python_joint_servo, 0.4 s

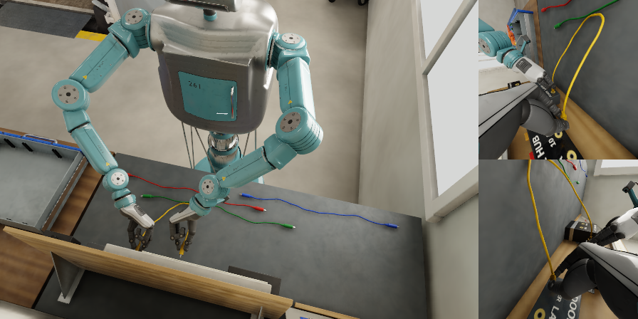R joints 82 29 -117 78 -19 -9 42, 622 -103 929, 80 -3 -60, 0 100 -5, 2, tips 16 36 123, 16 61 125, 7 45 63. L joints 101 18 -129 88 24 -22 17, 600 51 986, 77 15 -62, -1 97 23, 0, tips 16 -37 125, 15 -59 127, 7 -44 64. Torso joints 391. Base. Camera 839 281 1947, -51 -12 -85, -24 97 0
right.servo_j([1.429, 0.508, -2.034, 1.355, -0.335, -0.161, 0.738])
right.gripper.move(0.002)
right.move_thumb(0.016, 0.036, 0.123)
right.move_index(0.016, 0.061, 0.125)
right.move_middle(0.007, 0.045, 0.063)
left.servo_j([1.755, 0.315, -2.260, 1.540, 0.424, -0.381, 0.296])
left.gripper.move(0.000)
left.move_thumb(0.016, -0.037, 0.125)
left.move_index(0.015, -0.059, 0.127)
left.move_middle(0.007, -0.044, 0.064)
torso.move(0.391)
base.move(0.000, 0.000, 0.000)

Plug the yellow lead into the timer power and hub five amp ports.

right.servo_j([1.399, 0.521, -2.020, 1.393, -0.357, -0.204, 0.724])
right.gripper.move(0.006)
right.move_thumb(0.016, 0.033, 0.123)
right.move_index(0.016, 0.064, 0.125)
left.move_thumb(0.017, -0.048, 0.122)
left.move_index(0.017, -0.048, 0.124)
